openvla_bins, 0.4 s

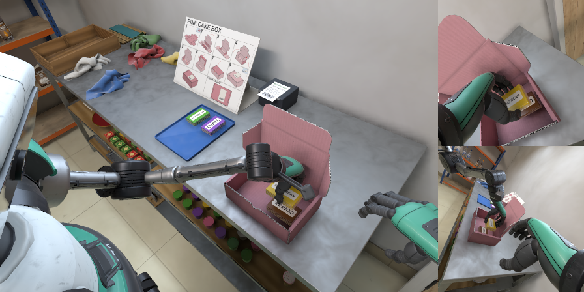R 294 159 502, -6 36 93, -38 -87 31, 62, tips 15 8 124, 21 85 125, 4 86 126, -12 86 121, -28 88 110. L 179 119 713, 8 70 71, -71 54 -46, 50, tips 15 -15 124, 22 -80 126, 4 -80 125, -12 -79 122, -28 -76 109. Base. Camera 1510, -10 -70 -71

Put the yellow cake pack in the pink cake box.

128 128 128 128 128 128 167 128 128 128 128 128 128 128 128 128 128 128 128 128 128 128 130 129 127 128 128 128 94 128 128 128 128 128 128 128 128 128 128 128 128 128 128 128 128 128 128
